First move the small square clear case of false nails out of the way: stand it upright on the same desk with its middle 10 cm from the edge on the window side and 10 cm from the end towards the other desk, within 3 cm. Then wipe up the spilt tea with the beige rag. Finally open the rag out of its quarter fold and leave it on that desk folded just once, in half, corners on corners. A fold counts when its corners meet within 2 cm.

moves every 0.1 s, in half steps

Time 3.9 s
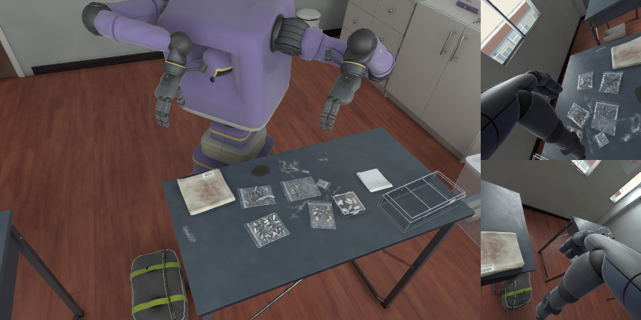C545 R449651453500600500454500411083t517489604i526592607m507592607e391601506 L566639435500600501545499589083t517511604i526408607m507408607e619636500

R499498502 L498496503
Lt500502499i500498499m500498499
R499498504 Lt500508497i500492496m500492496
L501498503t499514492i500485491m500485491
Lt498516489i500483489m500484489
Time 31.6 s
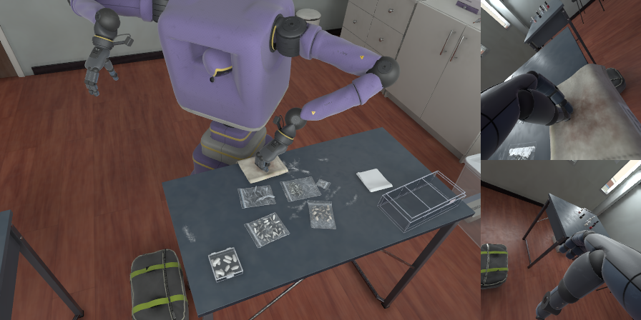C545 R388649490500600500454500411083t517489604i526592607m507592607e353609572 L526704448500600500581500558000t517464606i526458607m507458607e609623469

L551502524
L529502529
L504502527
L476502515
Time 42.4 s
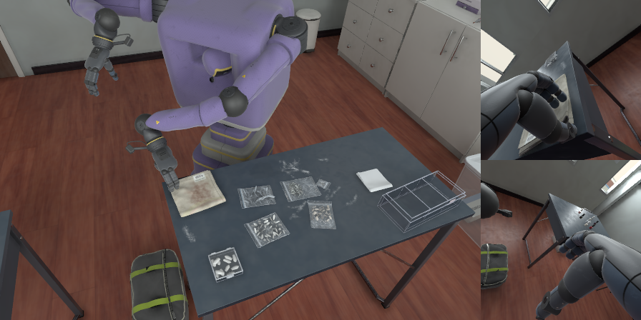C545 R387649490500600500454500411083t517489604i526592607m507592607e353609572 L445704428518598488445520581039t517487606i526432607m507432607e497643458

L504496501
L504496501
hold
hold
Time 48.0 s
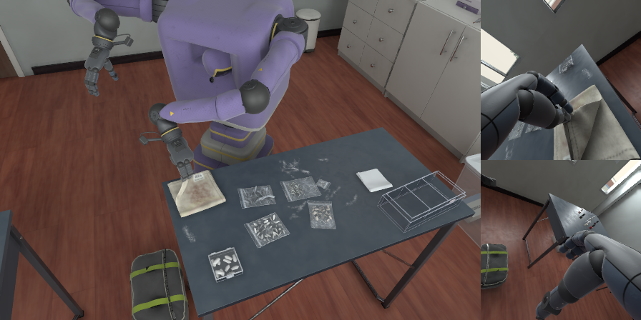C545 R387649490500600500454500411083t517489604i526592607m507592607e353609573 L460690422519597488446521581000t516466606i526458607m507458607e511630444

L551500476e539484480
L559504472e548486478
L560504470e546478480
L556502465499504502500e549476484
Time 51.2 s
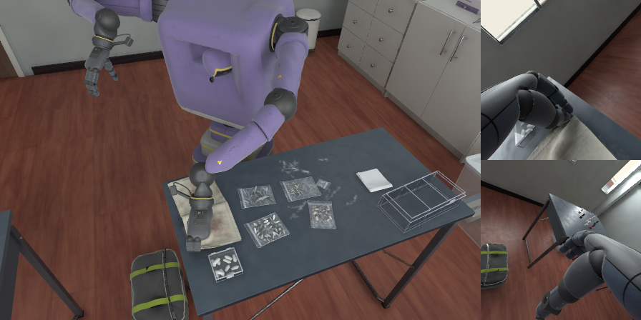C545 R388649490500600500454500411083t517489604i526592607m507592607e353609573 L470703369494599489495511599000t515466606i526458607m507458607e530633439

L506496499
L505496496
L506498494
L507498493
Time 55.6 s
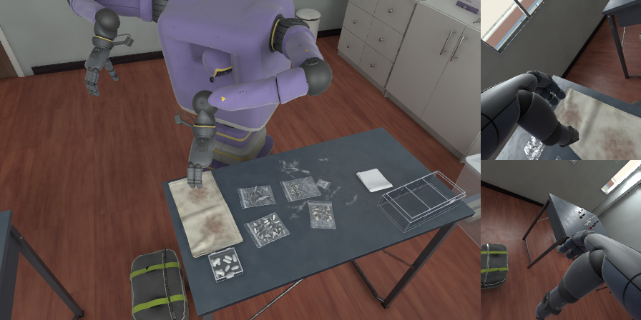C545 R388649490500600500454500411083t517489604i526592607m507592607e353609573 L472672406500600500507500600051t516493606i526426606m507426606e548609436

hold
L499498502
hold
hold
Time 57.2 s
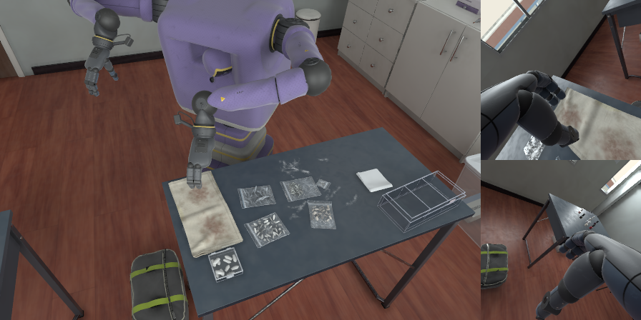C545 R388649490500600500454500411083t517489604i526592607m507592607e353609573 L471672406500600500507500600051t516493606i526426606m507426606e548609436

hold
hold
hold
hold
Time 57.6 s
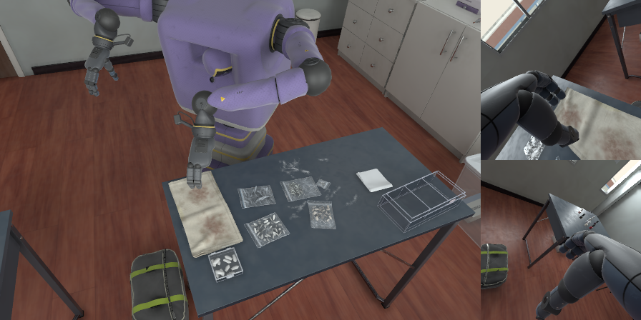C545 R388649490500600500454500411083t517489604i526592607m507592607e353609573 L471672406500600500507500600051t516493606i526426606m507426606e548609436

done
